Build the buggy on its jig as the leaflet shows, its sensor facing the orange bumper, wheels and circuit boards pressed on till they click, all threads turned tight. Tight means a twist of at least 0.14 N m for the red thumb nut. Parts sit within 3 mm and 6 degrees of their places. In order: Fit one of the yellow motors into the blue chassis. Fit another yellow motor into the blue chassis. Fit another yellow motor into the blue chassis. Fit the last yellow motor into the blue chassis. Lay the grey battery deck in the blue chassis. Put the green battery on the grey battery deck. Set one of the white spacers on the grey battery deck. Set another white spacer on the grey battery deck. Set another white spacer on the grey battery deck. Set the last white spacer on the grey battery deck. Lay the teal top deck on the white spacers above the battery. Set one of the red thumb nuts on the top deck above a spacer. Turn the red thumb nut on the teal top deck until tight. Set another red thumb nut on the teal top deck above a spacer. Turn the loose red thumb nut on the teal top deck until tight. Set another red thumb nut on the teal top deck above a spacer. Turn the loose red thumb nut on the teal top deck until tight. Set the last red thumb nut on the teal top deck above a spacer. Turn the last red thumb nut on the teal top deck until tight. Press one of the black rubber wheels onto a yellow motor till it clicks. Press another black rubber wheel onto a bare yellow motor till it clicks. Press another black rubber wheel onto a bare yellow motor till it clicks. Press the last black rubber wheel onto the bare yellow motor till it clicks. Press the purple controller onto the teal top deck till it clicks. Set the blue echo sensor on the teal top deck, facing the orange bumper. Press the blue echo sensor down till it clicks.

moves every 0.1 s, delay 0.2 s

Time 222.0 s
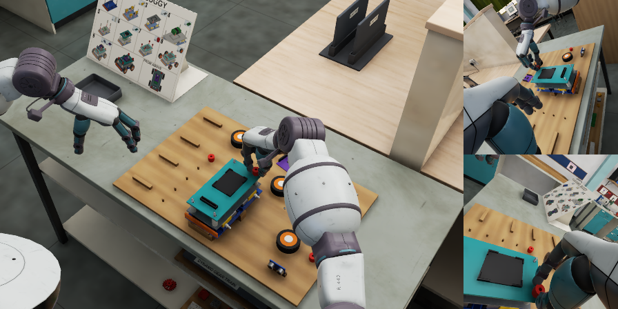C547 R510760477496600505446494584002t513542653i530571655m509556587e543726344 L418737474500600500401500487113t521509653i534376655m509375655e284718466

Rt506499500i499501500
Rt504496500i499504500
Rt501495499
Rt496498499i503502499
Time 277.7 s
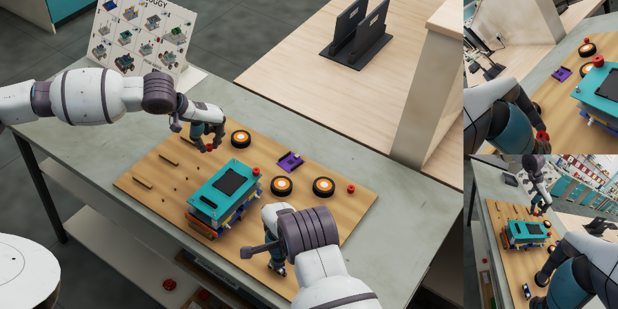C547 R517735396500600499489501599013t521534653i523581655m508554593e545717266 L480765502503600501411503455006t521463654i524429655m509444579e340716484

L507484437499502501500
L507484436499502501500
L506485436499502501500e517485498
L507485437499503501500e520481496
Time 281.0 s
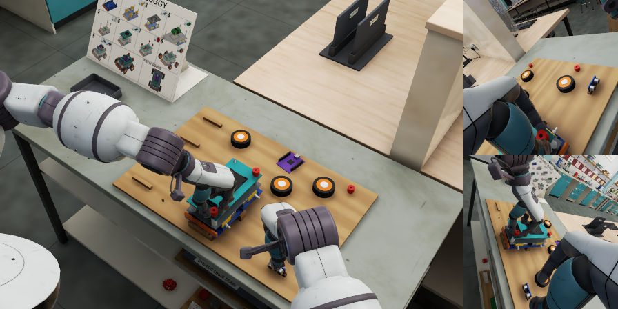C547 R517735396500600499489501599013t521534653i523581655m508554593e545717266 L485760443497600498408496461006t521462654i524429655m509444579e356706482

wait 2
Lt501490498m500500501
Lt500500499i500500499m500500502
Lt500505500i501495500m500500503
Li500496500m500500503
Lm500500503
Lt501501500i499499500m500500503
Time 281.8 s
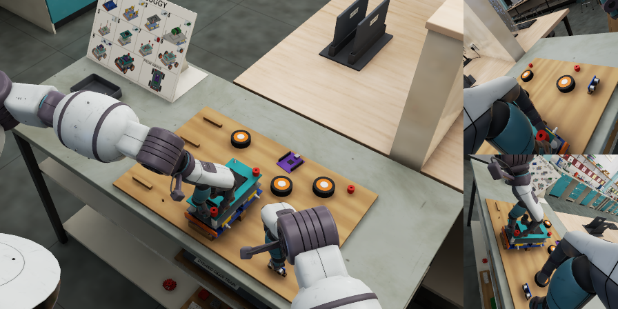C547 R517735396500600499489501599013t521534653i523581655m508554593e545717266 L485760443497600498408496461010t521465654i525426655m509444581e356706482

hold
Lt502498500i500502500m500500502
Lt501493499i501507499
Lt501487498i501512498
Lt501486498i502513498m500500501
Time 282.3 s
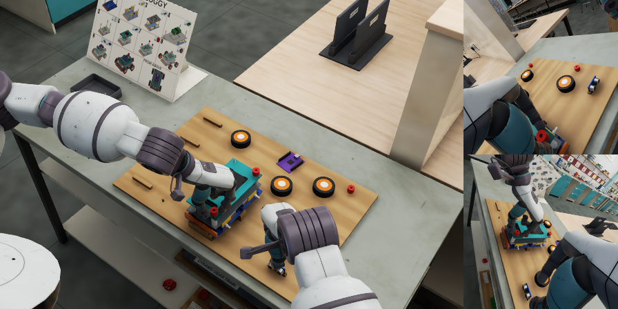C547 R517735396500600499489501599013t521534653i523581655m508554593e545717266 L485760443497600498408496461012t522467654i524425655m509444585e356706482

Lt498488498i502512497
Lt497488497m500500501
Lt497488497i503512496
Lt496487497i504513496m500500501
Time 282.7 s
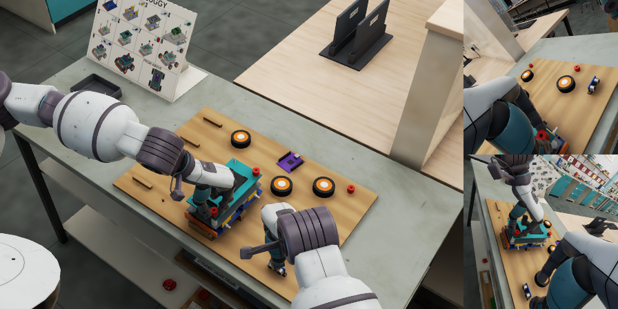C547 R517735396500600499489501599013t521534653i523581655m508554593e545717266 L485760443497600498408497461006t522463654i524429656m509444586e356706482

Lt496486497i505513496
Lt497485498i505514496
Lt498484498i503514496
Lt500484498i501514496
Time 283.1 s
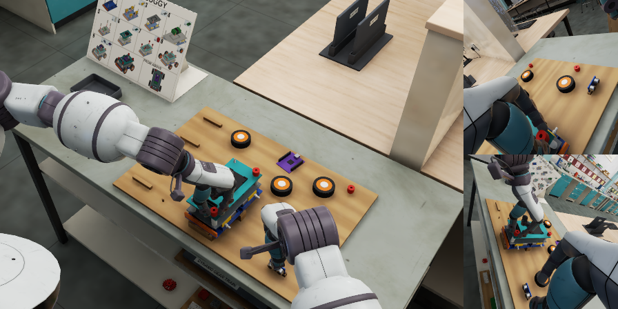C547 R517735396500600499489501599013t521534653i523581655m508554593e545717266 L485760443497600498408497460004t517462654i529430656m509444587e356706482

Lt502485498i499513496
Lt495497500i503501500
Lt494500500i504498500
Lt497502500i503496500
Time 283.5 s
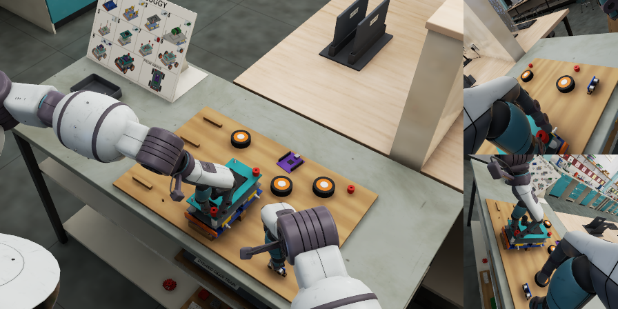C547 R517735396500600499489501599013t521534653i523581655m508554593e545717266 L485760443497600498408496460000t510457654i536435655m509444587e356706482

Lt503506500i497493500
Lt511509500i491491500
Lt515509499i486492500
Lt513504499i489497500
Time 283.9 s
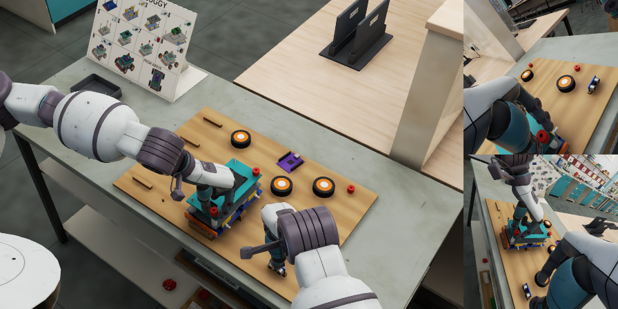C547 R517735396500600499489501599013t521534653i523581655m508554593e545717266 L485761443497600498408496460000t506459654i538432655m509444587e356706482

Lt507497499i494504499
Lt503490498i499511498
Lt502487498i502513497
Lt499488498i502513497
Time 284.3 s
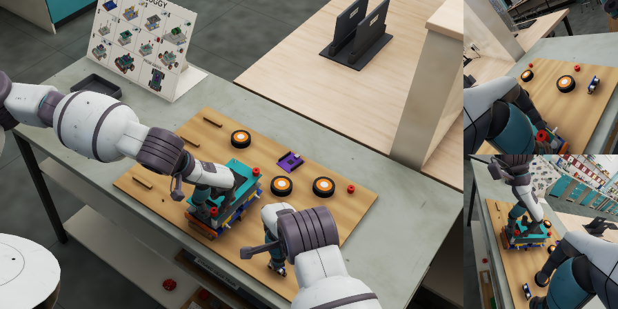C547 R517735396500600499489501599013t521534653i523581655m508554593e545717266 L485760443497600498408496460010t522465654i524426655m509444587e356706482

Lt498488498
Lt497488497i503512496
Lt497487497i504512496
Lt498486497i505513496
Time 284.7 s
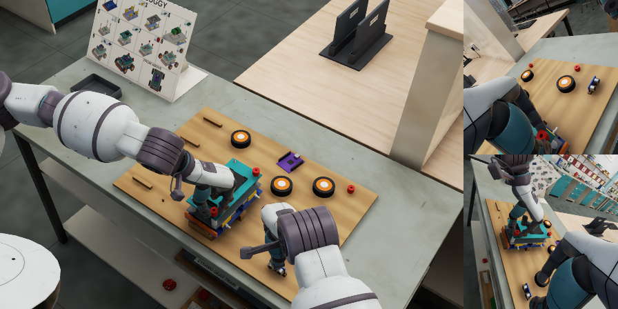C547 R517735396500600499489501599013t521534653i523581655m508554593e545717266 L485760443497600498408497460006t521463654i524429656m509444587e356706482

Lt498485498i504513497
Lt499484498i503514496
Li502514496
Lt502485498
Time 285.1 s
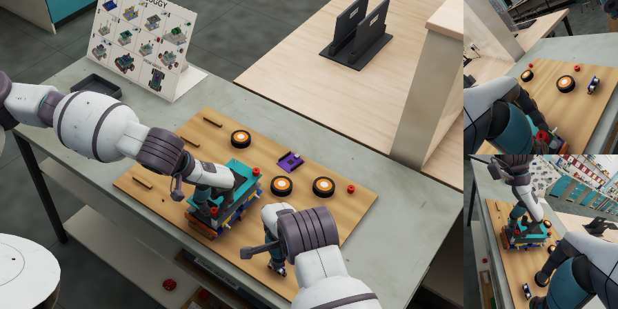C547 R517735396500600499489501599013t521534653i523581655m508554593e545717266 L485760443497600498408497460003t515461654i530431656m509444587e356706482

Lt497497500i503502500
Lt495500500i504499500
Lt495501500i503498500
Lt500504500i500495500
